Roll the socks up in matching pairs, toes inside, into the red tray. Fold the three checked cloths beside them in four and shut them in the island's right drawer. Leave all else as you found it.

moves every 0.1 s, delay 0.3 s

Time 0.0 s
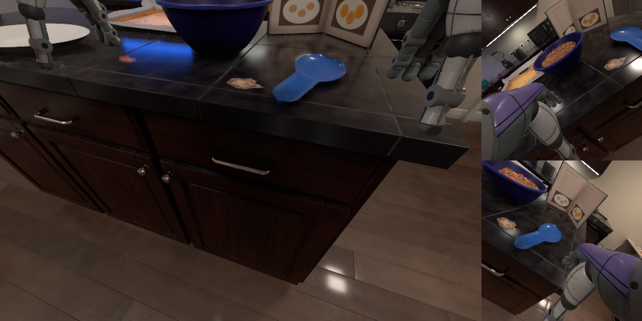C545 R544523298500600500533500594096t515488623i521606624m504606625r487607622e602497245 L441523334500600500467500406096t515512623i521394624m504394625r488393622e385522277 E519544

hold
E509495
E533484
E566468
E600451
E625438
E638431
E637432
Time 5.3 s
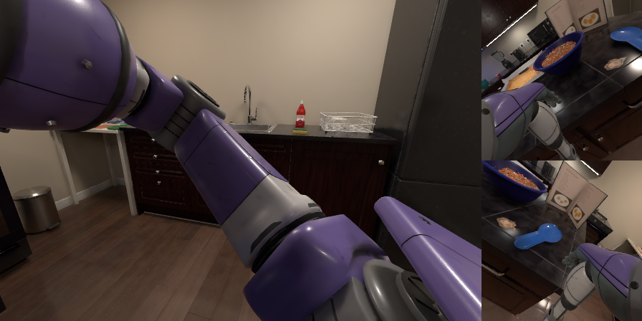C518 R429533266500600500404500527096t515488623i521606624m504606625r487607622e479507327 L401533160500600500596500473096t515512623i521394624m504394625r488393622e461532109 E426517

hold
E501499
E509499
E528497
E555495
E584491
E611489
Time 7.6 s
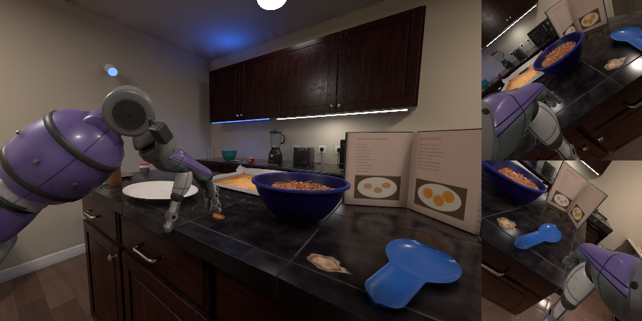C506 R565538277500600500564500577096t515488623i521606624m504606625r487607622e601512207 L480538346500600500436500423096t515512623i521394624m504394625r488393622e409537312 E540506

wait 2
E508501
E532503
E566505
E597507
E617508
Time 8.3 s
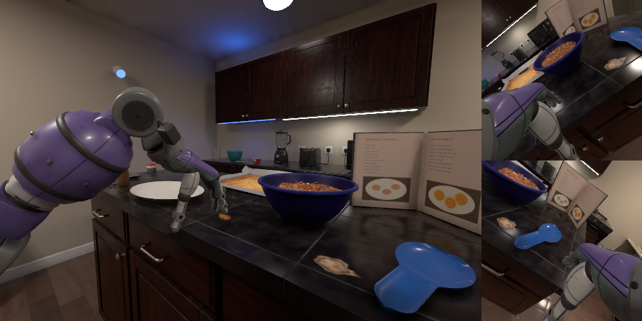C506 R566538275500600500566500575096t515488623i521606624m504606625r487607622e600512205 L483538346500600500434500424096t515512623i521394624m504394625r488393622e411537314 E541506

E617509
E598507
E564505
hold
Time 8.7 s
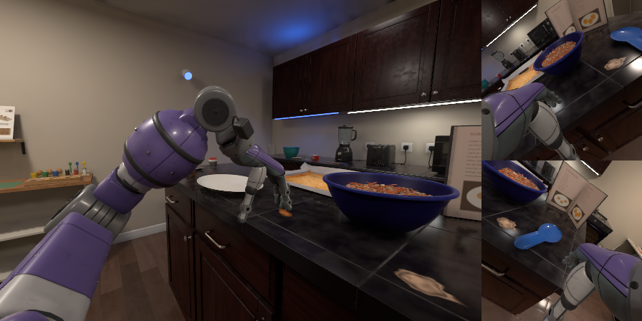C508 R579537247500600500589500545096t515488623i521606624m504606625r487607622e584511168 L529537344500600500411500455096t515512623i521394624m504394625r488393622e450536341 E563507

hold
hold
hold
hold
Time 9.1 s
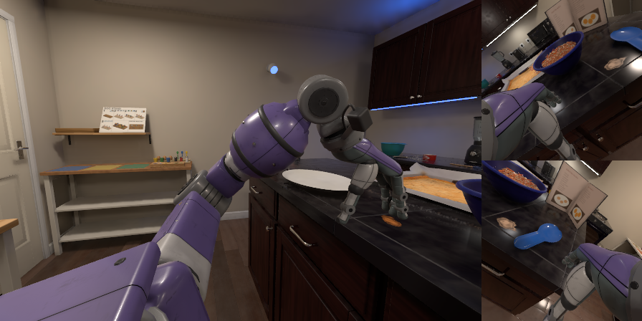C509 R581537224500600500598500519096t515488623i521606624m504606625r487607622e565511148 L560537332500600500402500481096t515512623i521394624m504394625r488393622e483536351 E579509

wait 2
B500500503
B500500509
B500500516
B500500523
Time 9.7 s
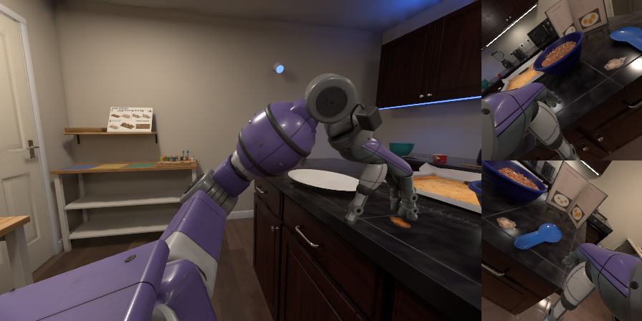C509 R581537224500600500598500518096t515488623i521606624m504606625r487607622e564511147 L561537331500600500402500482096t515512623i521394624m504394625r488393622e484536351 E580509

B500500530
B500500538
B500500544
B500500550
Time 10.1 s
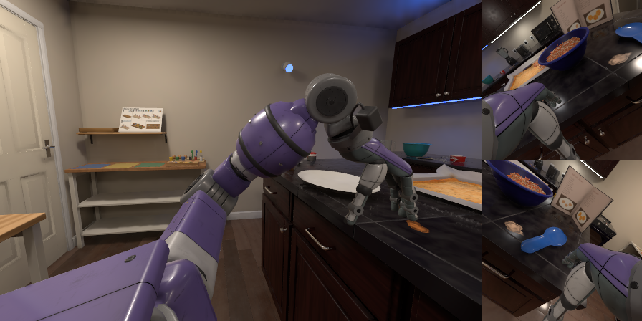C509 R581537224500600500598500518096t515488623i521606624m504606625r487607622e564511147 L561537331500600500402500482096t515512623i521394624m504394625r488393622e484536351 E580509

B500500555
B500500561
B500500566
B500500571
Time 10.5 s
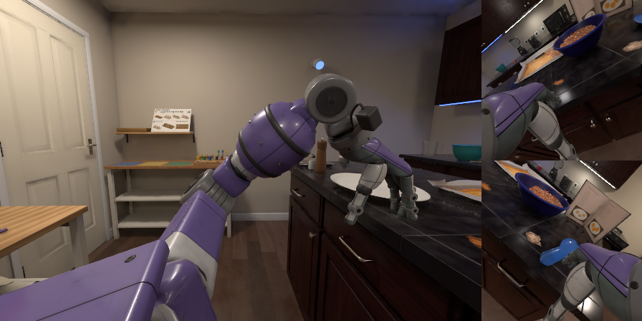C509 R581536224500600500598500518096t515488623i521606624m504606625r487607622e564511147 L561537331500600500402500482096t515512623i521394624m504394625r488393622e484536351 E580509

B500500575
B500500580
B500500581
B500500584
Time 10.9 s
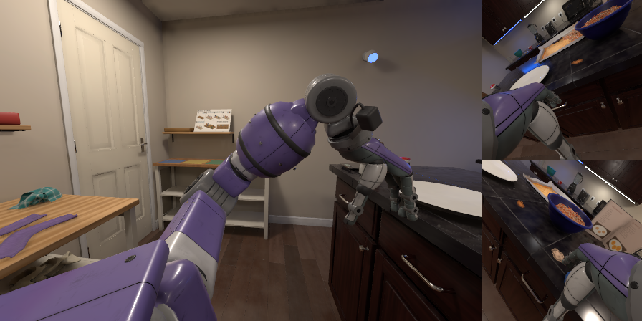C509 R581537224500600500598500518096t515488623i521606624m504606625r487607622e564511147 L561537331500600500402500482096t515512623i521394624m504394625r488393622e484536351 E580509

B500500585
B500500588
B500500590
B500500589
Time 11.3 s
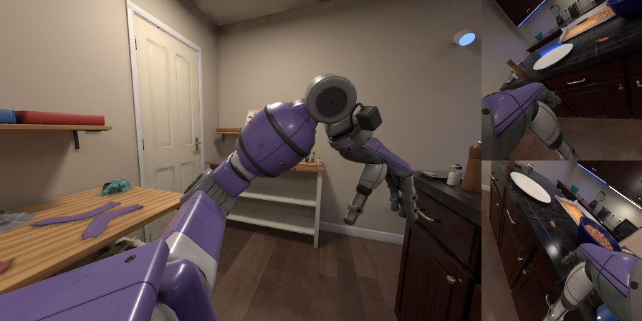C509 R581536224500600500598500518096t515488623i521606624m504606625r487607622e564511147 L561537331500600500402500482096t515512623i521394624m504394625r488393622e484536351 E580509

B500500589
B500500587
B500500584
B500500584
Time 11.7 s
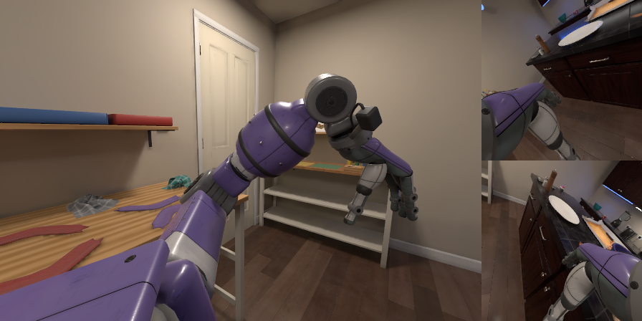C509 R581536224500600500598500518096t515488623i521606624m504606625r487607622e564511147 L561537331500600500402500482096t515512623i521394624m504394625r487393622e484536351 E580509

B500500579
B500500576
B500500572
B500500569
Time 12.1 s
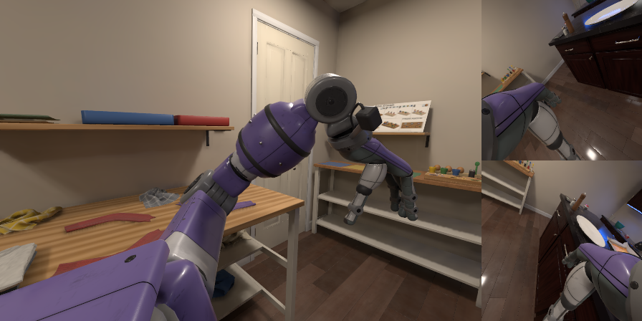C509 R581536224500600500598500518096t515488623i521606624m504606625r487607622e564511147 L561537331500600500402500482096t515512623i521394624m504394625r488393622e484536351 E580509

B500500565
B500500558
B500500553
B500500548
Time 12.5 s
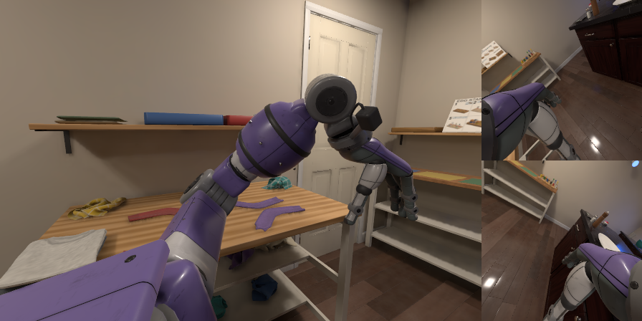C509 R581536224500600500598500518096t515488623i521606624m504606625r487607622e564511147 L561537331500600500402500482096t515512623i521394624m504394625r487393622e484536351 E580509

B500500539
B500500534
B500500526
B500500520
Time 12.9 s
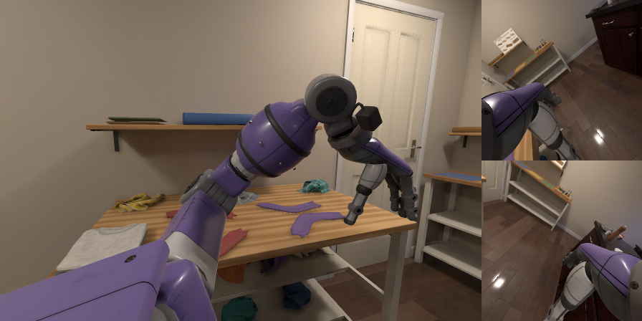C509 R581536224500600500598500518096t515488623i521606624m504606625r487607622e564511147 L561537331500600500402500482096t515512623i521394624m504394625r487393622e484536351 E580509

B500500513
B500500506
hold
hold
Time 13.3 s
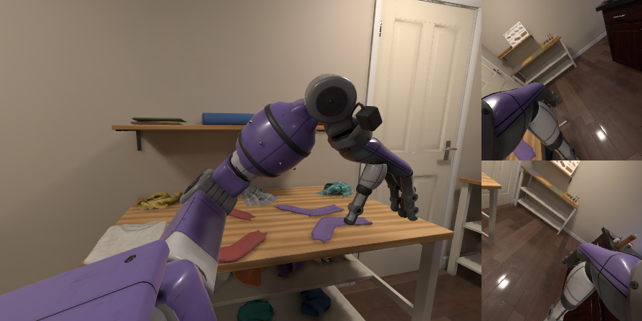C509 R581536224500600500598500518096t515488623i521606624m504606625r487607622e564511147 L561537331500600500402500482096t515512623i521394624m504394625r488393622e484536351 E580509

hold
B500500503
B500500509
B500500517
B500500524
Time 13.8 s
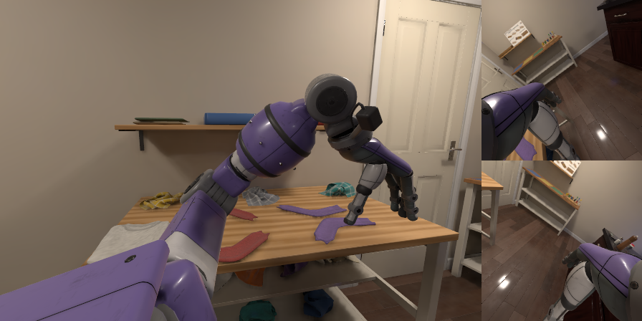C509 R581537224500600500598500518096t515488623i521606624m504606625r487607622e564511147 L561537331500600500402500482096t515512623i521394624m504394625r488393622e484536351 E580509

B500500531
B500500538
B500500545
B500500550
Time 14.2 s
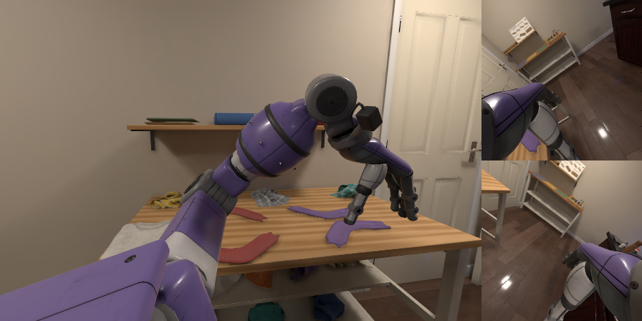C509 R581537224500600500598500518096t515488623i521606624m504606625r487607622e564511147 L561537331500600500402500482096t515512623i521394624m504394625r488393622e484536351 E580509

B500500557
B500500561
B500500567
B500500571
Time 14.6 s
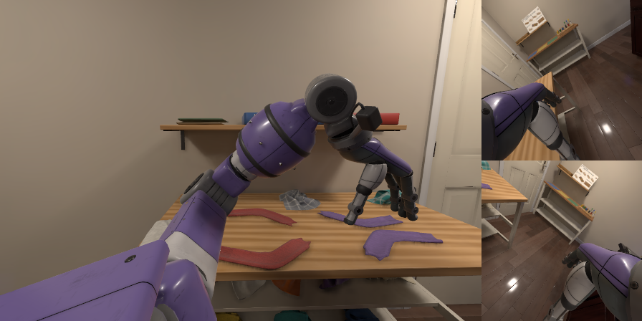C509 R581536224500600500598500518096t515488623i521606624m504606625r487607622e564511147 L561537331500600500402500482096t515512623i521394624m504394625r488393622e484536351 E580509

B500500576
B500500579
B500500583
B500500583
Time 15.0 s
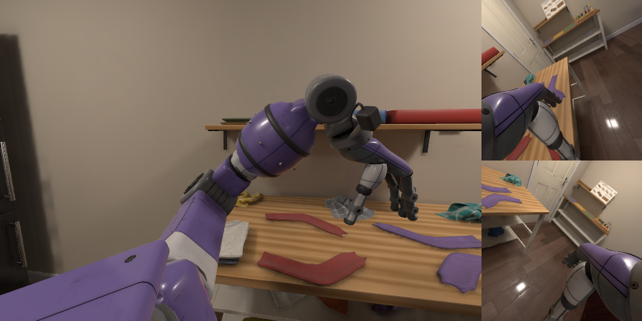C509 R581536224500600500598500518096t515488623i521606624m504606625r487607622e564511147 L561537331500600500402500482096t515512623i521394624m504394625r488393622e484536351 E580509

B500500587
B500500588
B500500587
B500500589
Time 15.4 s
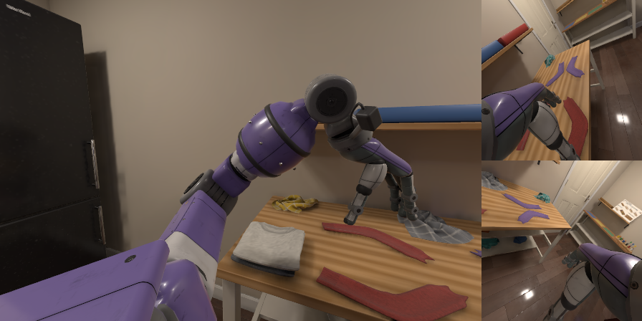C509 R581537224500600500598500518096t515488623i521606624m504606625r487607622e564511147 L561537331500600500402500482096t515512623i521394624m504394625r487393622e484536351 E580509

B500500585
B500500585
B500500583
B500500582
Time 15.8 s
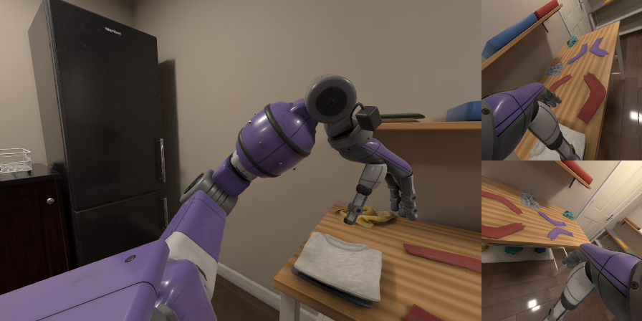C509 R581536224500600500598500518096t515488623i521606624m504606625r487607622e564511147 L561537331500600500402500482096t515512623i521394624m504394625r488393622e484536351 E580509

B500500578
B500500573
B500500569
B500500565
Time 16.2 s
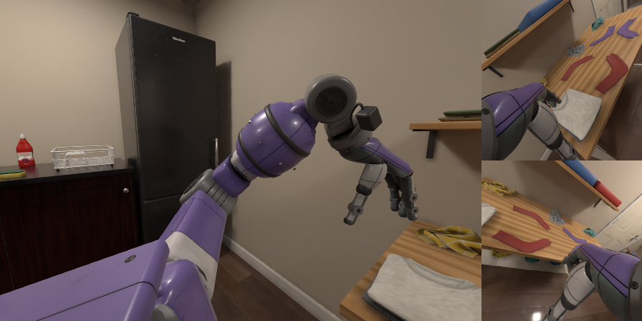C509 R581536224500600500598500518096t515488623i521606624m504606625r487607622e564511147 L561537331500600500402500482096t515512623i521394624m504394625r488393622e484536351 E580509

B500500558
B500500553
B500500547
B500500540
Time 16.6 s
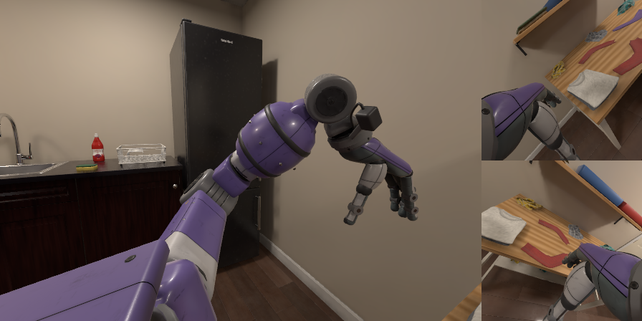C509 R581536224500600500598500518096t515488623i521606624m504606625r487607622e564511147 L561537331500600500402500482096t515512623i521394624m504394625r487393622e484536351 E580509

B500500533
B500500527
B500500520
B500500512
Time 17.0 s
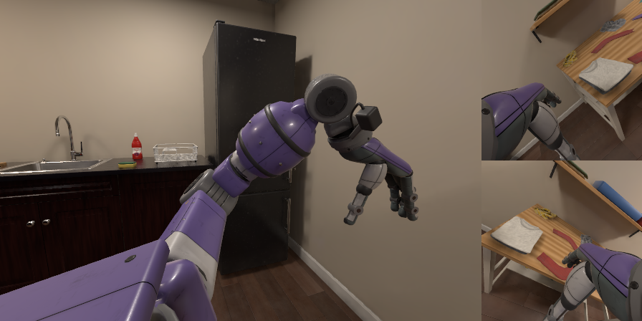C509 R581536224500600500598500518096t515488623i521606624m504606625r487607622e564511147 L561537331500600500402500482096t515512623i521394624m504394625r488393622e484536351 E580509

B500500506
hold
hold
hold
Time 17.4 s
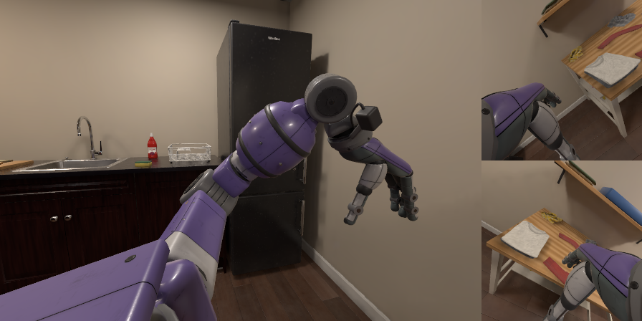C509 R581536224500600500598500518096t515488623i521606624m504606625r487607622e564511147 L561537331500600500402500482096t515512623i521394624m504394625r488393622e484536351 E580509

E494501
E475504
E446508
E413512
E382517
E359520
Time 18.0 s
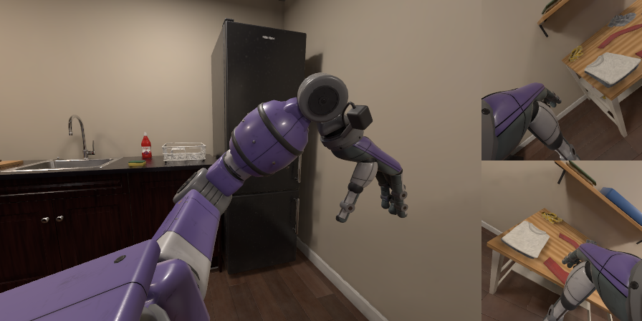C510 R581536230500600500597500526096t515488623i521606624m504606625r487607622e570510152 L552536336500600500403500474096t515512623i521394624m504394625r488393622e474535349 E575509

E345522
E340523
E347522
E362520
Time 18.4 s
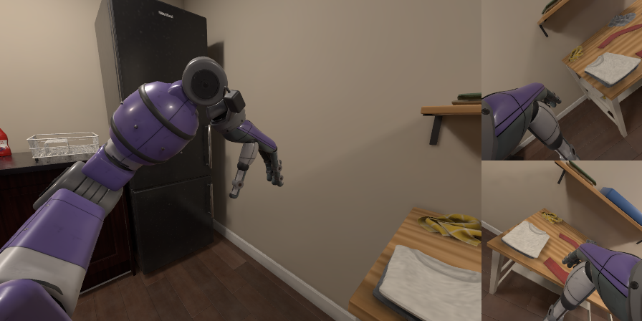C514 R569534271500600500570500572096t515488623i521606624m504606625r487607622e599509199 L489535347500600500430500428096t515512623i521394624m504394625r488393622e415534318 E544514

E387516
E418512
hold
hold
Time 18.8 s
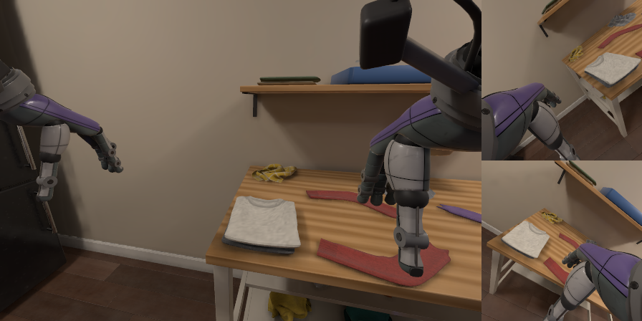C519 R532532302500600500517500599096t515488623i521606624m504606625r487607622e598507260 L424533319500600500483500401096t515512623i521394624m504394625r488393622e379532254 E509519

hold
hold
hold
hold
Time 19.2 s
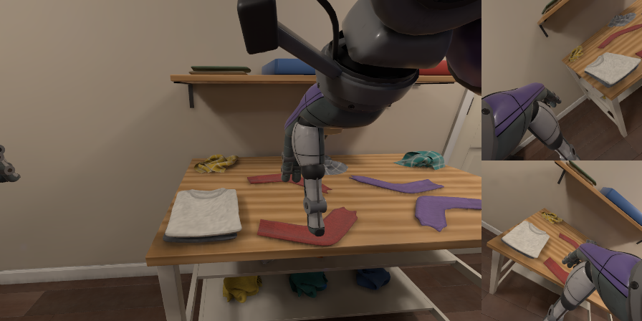C520 R519532306500600500500500600096t515488623i521606624m504606625r487607622e591506275 L410532305500600500500500400096t515512623i521394624m504394625r488393622e376531234 E500520

hold
E496499
E477495
E446488
E412481
E388476
E380474
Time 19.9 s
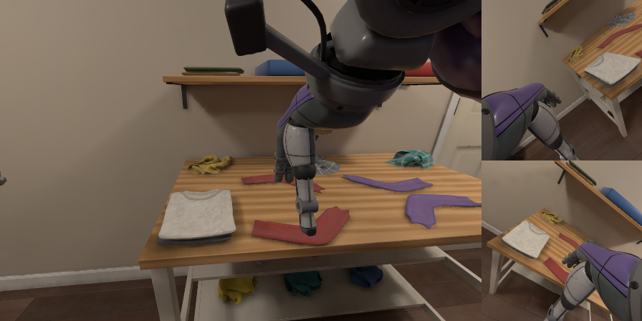C519 R513532307500600500492500600096t515488623i521606624m504606625r487607622e587506282 L404532298500600500508500400096t515512623i521394624m504394625r488393622e376531224 E496519

E392477
E421483
hold
hold
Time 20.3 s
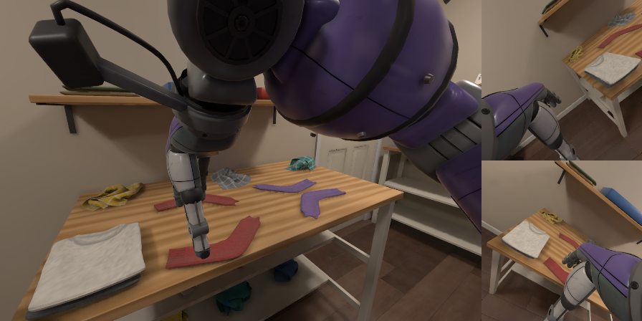C514 R475535304500600500448500586096t515488623i521606624m504606625r487607622e553509315 L382535247500600500552500414096t515512623i521394624m504394625r488393622e391534168 E469513

hold
hold
hold
hold
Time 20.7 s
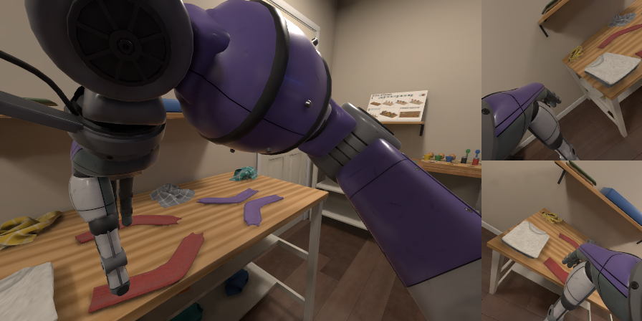C512 R464535299500600500436500577096t515488623i521606624m504606625r487607622e539510322 L381535229500600500564500423096t515512623i521394624m504394625r488393622e401534152 E460511

hold
E506509
E523533
E546565
E565592
E572602
E563591
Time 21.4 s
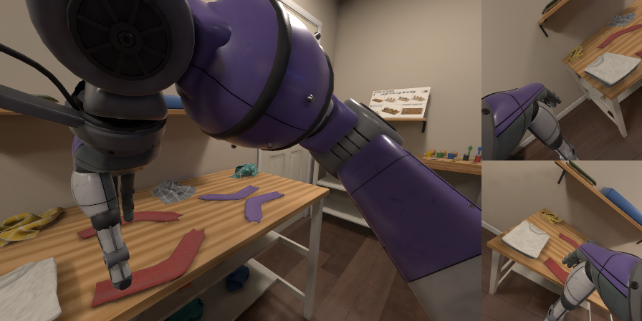C516 R467534301500600500439500579096t515488623i521606624m504606625r487607622e543508320 L381534234500600500561500421096t515512623i521394624m504394625r488393622e398533156 E463515

E541560
hold
hold
hold
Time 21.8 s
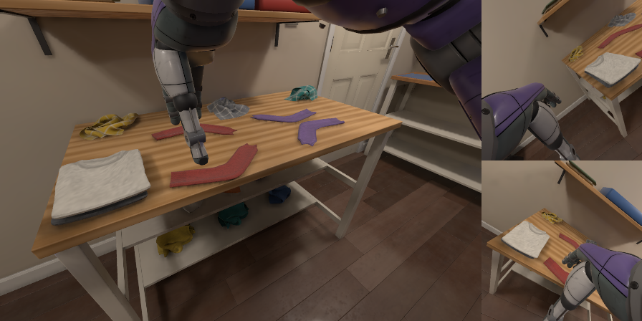C538 R488525309500600500463500593096t515488623i521606624m504606625r487607622e567499307 L387525268500600500537500407096t515512623i521394624m504394625r488393622e382524189 E478538

hold
hold
hold
hold
